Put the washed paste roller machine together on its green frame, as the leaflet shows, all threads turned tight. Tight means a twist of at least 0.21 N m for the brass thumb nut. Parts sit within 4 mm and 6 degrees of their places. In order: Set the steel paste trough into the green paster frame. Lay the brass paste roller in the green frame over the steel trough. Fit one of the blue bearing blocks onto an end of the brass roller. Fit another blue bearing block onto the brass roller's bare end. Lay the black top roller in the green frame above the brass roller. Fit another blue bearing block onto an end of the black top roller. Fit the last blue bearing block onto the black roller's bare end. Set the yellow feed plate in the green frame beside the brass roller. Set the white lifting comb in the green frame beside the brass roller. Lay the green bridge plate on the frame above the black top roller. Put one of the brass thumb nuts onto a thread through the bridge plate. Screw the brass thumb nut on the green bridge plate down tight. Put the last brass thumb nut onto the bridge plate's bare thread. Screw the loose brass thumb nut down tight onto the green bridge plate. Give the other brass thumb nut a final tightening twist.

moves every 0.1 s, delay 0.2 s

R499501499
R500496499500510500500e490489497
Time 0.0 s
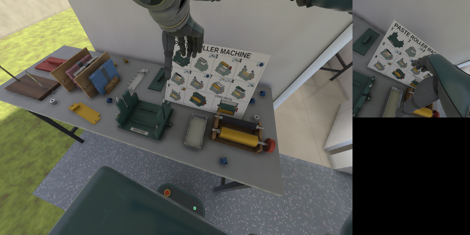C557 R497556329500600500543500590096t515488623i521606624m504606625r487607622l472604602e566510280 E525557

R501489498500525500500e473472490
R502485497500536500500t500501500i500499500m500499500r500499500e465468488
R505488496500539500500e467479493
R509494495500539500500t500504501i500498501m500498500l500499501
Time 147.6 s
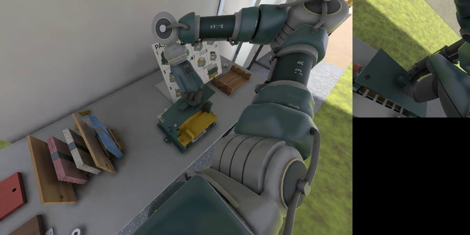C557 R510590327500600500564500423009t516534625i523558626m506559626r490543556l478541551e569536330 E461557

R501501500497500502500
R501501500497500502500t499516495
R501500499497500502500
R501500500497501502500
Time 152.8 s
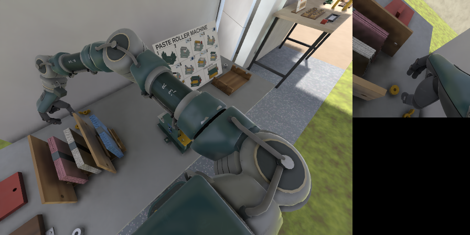C557 R376618323501600500419500441041t515519624i524575625m507575625r490540566l479539560e470550321 E461557

R500501499
R500501499
R501509499
R504524499
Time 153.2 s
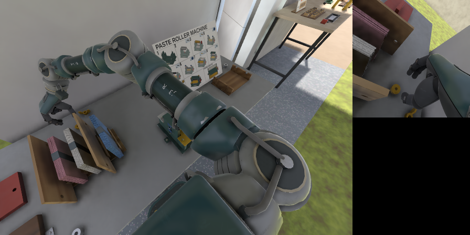C557 R376619323500600500418500442041t515519624i524575625m507575625r490540566l479539560e470550321 E461557

R505534499
R503533499
R501526498
R501519498
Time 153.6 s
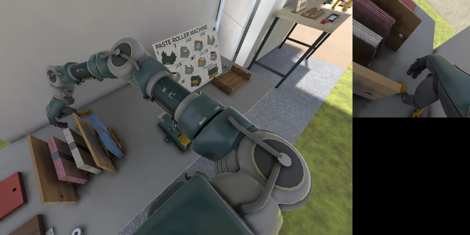C557 R377627323500600500419500442041t515519624i524575625m507575625r490540566l479539560e470555322 E461557

R501511499
hold
R500501499
Rt500503500i500498500m500497500
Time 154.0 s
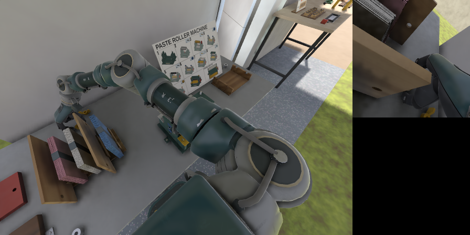C557 R377635323500600500419500442041t515519624i524575625m507575625r490540566l479539560e469560321 E461557

Rt500505500i500496500m500495500
Ri500496500m500495500
Rt500503500i500496500m500495500
Rt500503500i500496500m500495500
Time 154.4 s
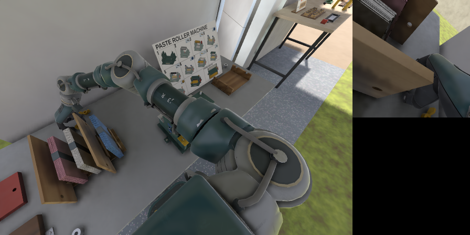C557 R377635323500600500419500442036t515522624i524573625m507572625r490540566l479539560e469561321 E461557

Ri500496500m500495500
Rt500503500i500496500m500495500
Rt500503500i500496500m500495500
Rt500499500i500496500m499500500
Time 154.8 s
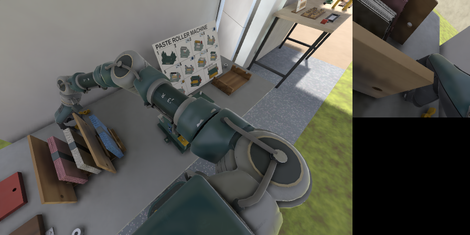C557 R377635323500600500419500442027t515525624i524568625m507566625r490540566l479539560e469561321 E461557

Ri500495500
Ri500495500
Rt500506499i500499499m500497499
Rt501516496i499496498m500493497r500500497l500500498
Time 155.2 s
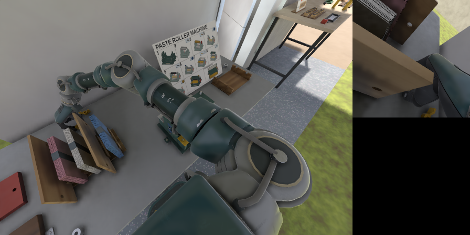C557 R377635323500600500419500442024t515525624i524563625m506564626r490540566l479539560e469561321 E461557

hold
R500498499t502515496i498493498m500493497r500500497l501500497
R500484499t502517496i498491498m500491497r500500497
R500468499t502518495i499491497r500500497l501500497
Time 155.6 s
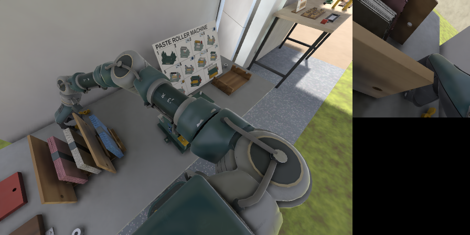C557 R377635323500600500419500442020t515527624i524562625m506563625r490540564l479539558e469561321 E461557

R500454500r500500497
R500449499m500490496r500500497l500500498
R500446499t502519494i498491497r500501497l500500498
R501447499t502522493i498490497m499488495l500500498
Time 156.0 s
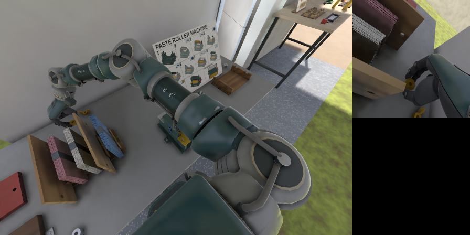C557 R377624323500600500419500442019t515528624i524561625m506563625r490540561l479539555e471553322 E461557

R501447499t503525492i498488496m499487494r500501498l500501498
R500450499t503526491
R500468499r500501499l500501499
R500489499m499487494l500501499
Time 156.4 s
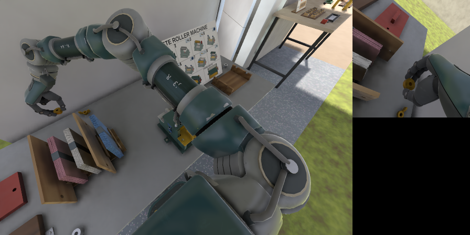C557 R377601323500600500419500442019t515528624i524561625m506562625r490541558l479540553e473539322 E461557

hold
Rr499501499l500501499
hold
hold
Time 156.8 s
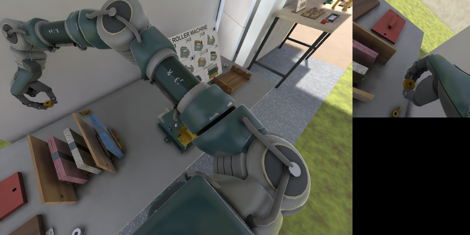C557 R377593323500600500419500442019t515528624i524561625m506562625r490542557l478541551e473535321 E461557

B497499500
B488494500
B475488500
B461482500
B451477500
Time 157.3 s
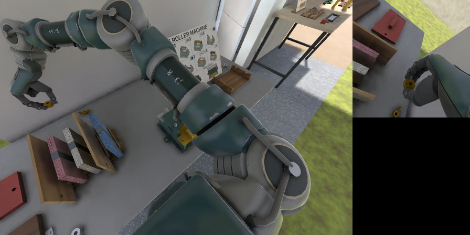C557 R377593323500600500419500442019t515528624i524561625m506562625r490542556l478542551e475535321 E461557

B446474501
B444474501
B446475500
B451477500
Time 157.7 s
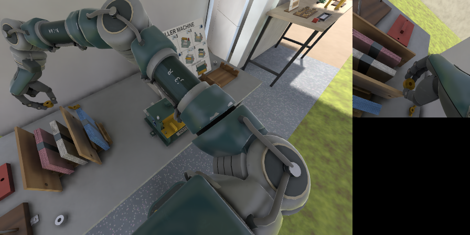C557 R377593323500600500419500442019t515528624i524561625m506562625r490542556l478542551e474535321 E461557

B460481500
B471486501
B484492500
hold
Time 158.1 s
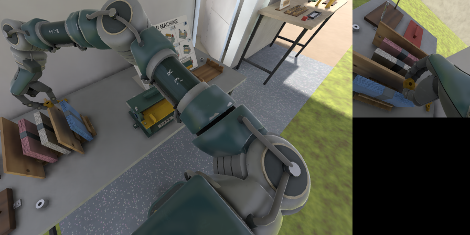C557 R377593323500600500419500442019t515528624i524561625m506562625r490542556l478542551e473536321 E461557

hold
hold
hold
hold
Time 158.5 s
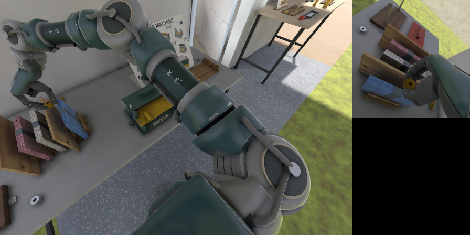C557 R377593323500600500419500442019t515528624i524561625m506562625r490542556l478542551e473536321 E461557

hold
hold
R504495501500488500500
R509489503500477500500
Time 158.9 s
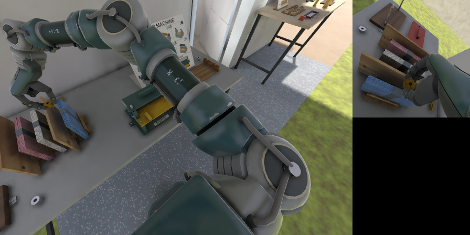C557 R377593323500600500419500442019t515528624i524561625m506562625r490542556l478542551e473535321 E461557

R517488506500478500500e496512499
R527490510500484500500
R539491517500487500500
R547492520500487500500
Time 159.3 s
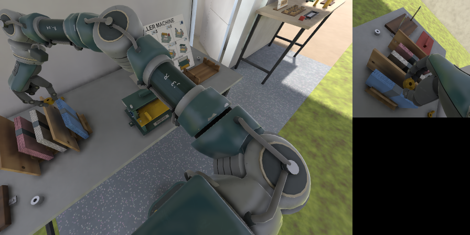C557 R381589325500600500434500425019t515528624i524561625m506562625r490542556l478542551e471539320 E461557

R548494520500487500500
R545496519500488499500
R537497515500488499500
R531497512500488499500
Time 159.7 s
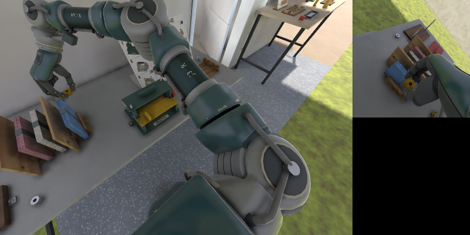C557 R396586332499600500448500415019t515528624i524561625m506562625r490542556l478542551e484536329 E461557

R525498510500487499500
R523499509500487500500
R521499508500484500500
R522498508500480499500e495498497
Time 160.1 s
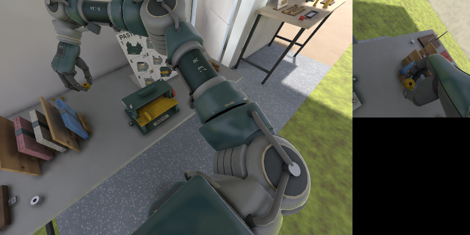C557 R412585339500600500466500406019t515528624i524561625m506562625r490542556l478542551e491536333 E461557

R521498508500474499500e488499494
R521498508500470500500e487500493
R521499508500468500500
R521499508500468499500
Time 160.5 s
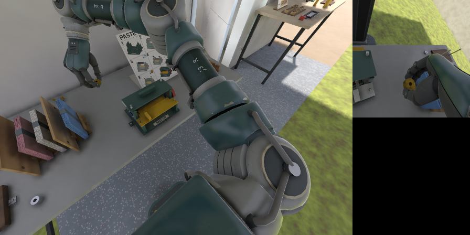C557 R421584344500600500495500400019t515528624i524561625m506562625r490542556l478542551e491536333 E461557

R519499506500470499500e488486489
R518499506501473499500e488473484
R518497507501473500500r500501500e490470482
R520498508500471500500e494476486
